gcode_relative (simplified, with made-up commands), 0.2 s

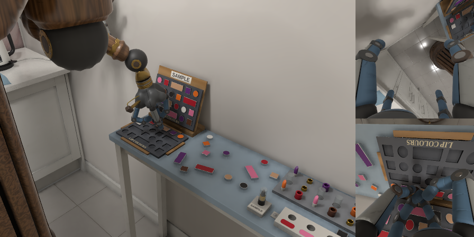R 547 -147 53, 16 -23 -96, 83 56 0, 7, tips 0 -9 178, 34 0 132, 1 17 178, 17 0 149. L 642 258 328, 0 0 -100, 0 -100 0, 195, tips 0 110 179, 110 0 179, 0 -110 179, -110 0 179. Base. Camera -353 -693 709, 76 39 -52, 46 -89 0

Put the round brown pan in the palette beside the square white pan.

T1 G91 G1 X5.3 Y35.9 Z-0.6 A-0.3 B0.0 C-1.5 S0.0
T2 G91 G1 X0.3 Y-0.1 Z-0.2
